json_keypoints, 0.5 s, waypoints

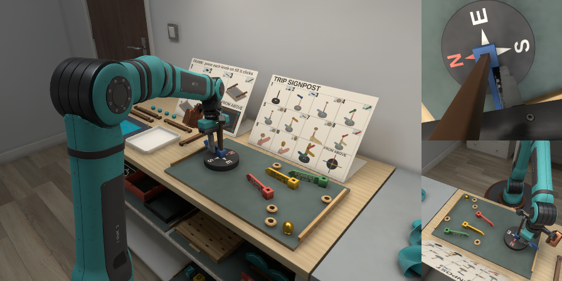R 595 314 60, 0 -14 -99, -100 -1 0, 24. Camera 39 -519 624, 47 75 -47, 83 -55 -3
{"arm": {"points": [594.7, 331.0, 178.4, 616.6, 314.4, 59.6, 572.6, 314.1, 59.7]}}

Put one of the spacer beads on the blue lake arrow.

{"arm": {"points": [595.2, 342.0, 340.9, 617.3, 325.0, 222.2, 573.3, 324.7, 222.2]}}
